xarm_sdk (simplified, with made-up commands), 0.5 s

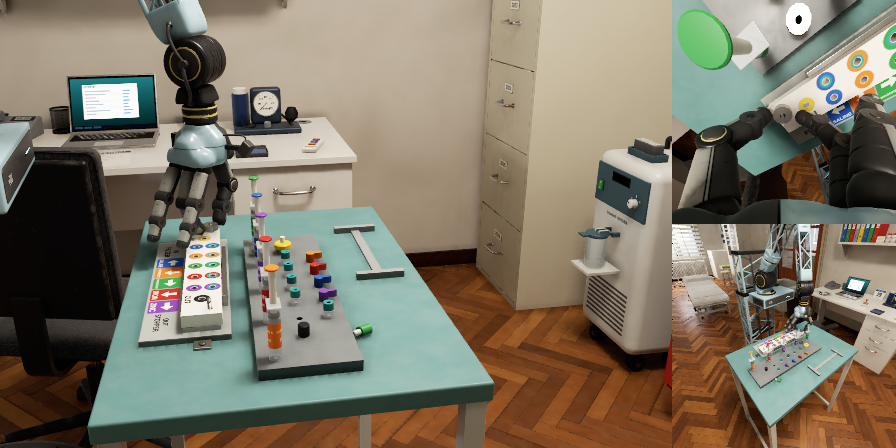R 488 -49 62, 0 0 -100, -70 -71 -1, 32, tips 0 -29 176, 30 104 173, 0 26 178, -30 108 170. Camera 395 -1228 466, 25 91 -34, 96 -27 -1
arm.set_servo_cartesian([487.5, -49.0, 62.0, -179.7, 0.0, -44.7])
arm.set_gripper_position(178)
arm.move_thumb(0.0, -29.3, 176.3)
arm.move_index(30.3, 104.3, 172.6)
arm.move_middle(0.0, 25.9, 178.2)
arm.move_ring(-30.3, 108.0, 169.8)

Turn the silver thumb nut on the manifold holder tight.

arm.set_servo_cartesian([488.2, -49.8, 62.1, -179.9, -0.1, 1.9])
arm.set_gripper_position(128)
arm.move_thumb(0.0, -23.4, 176.3)
arm.move_index(30.3, 124.3, 156.4)
arm.move_middle(0.0, 21.4, 178.2)
arm.move_ring(-30.3, 124.9, 157.0)
